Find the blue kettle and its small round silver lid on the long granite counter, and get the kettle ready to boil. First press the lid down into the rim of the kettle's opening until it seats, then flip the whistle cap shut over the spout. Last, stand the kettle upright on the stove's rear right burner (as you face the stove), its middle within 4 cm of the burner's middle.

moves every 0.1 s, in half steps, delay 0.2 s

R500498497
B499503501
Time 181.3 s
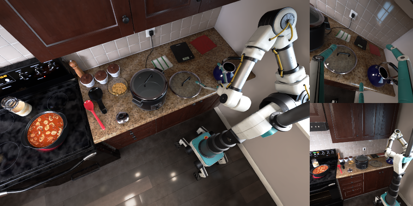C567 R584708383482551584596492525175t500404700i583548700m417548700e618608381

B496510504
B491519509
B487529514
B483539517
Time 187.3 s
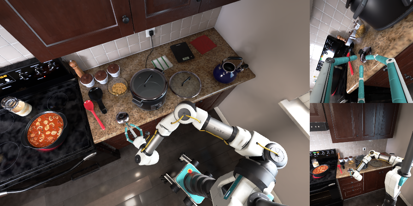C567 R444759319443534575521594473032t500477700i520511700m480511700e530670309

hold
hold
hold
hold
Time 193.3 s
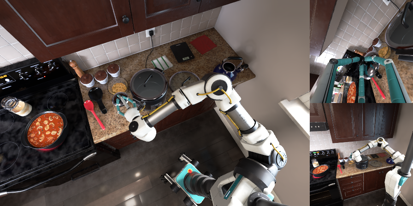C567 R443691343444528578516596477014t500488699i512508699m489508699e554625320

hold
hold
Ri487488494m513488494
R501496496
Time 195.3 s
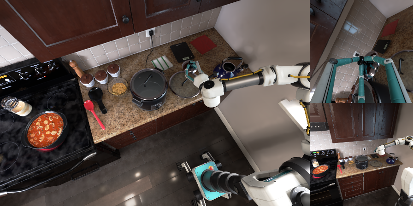C567 R564687399487528595504596472014t500487699i512507698m489507698e652623326

B482466444
B485472454
B489479465
B493487477
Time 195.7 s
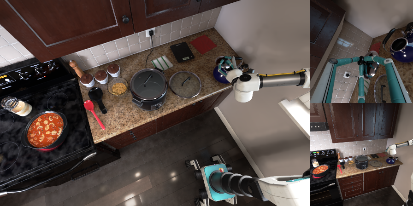C567 R612687404503528596499596472014t500487699i512507698m489507698e684624316

B497494490
hold
hold
hold
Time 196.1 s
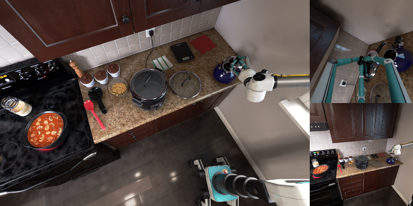C567 R622687403507528596498596472014t500487699i512507698m489507698e691624313

hold
hold
Ri488488495m511488495
hold
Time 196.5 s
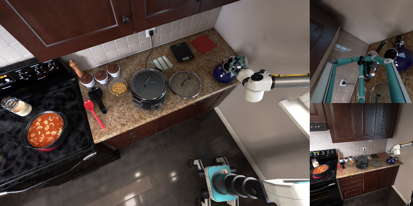C567 R622687403507528596498596472014t500487699i512507698m489507698e692624313

hold
hold
R498514496
R500534497
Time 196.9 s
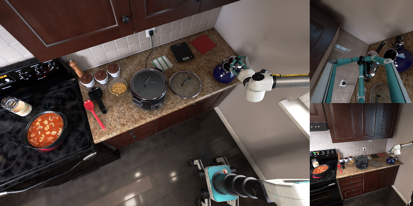C567 R622687404507528596498596472014t500487699i512507699m489506699e693623313

R501564498
R501588498
R503606497e475558526
R504616495500502500500e470566527
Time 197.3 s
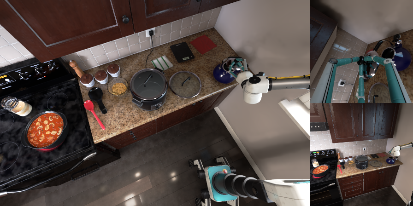C567 R623697404507528596498596472014t500487699i512507699m489506699e691629316

R504612495e471568525
R504604495e475568524
R503580497e482552516
R503558497
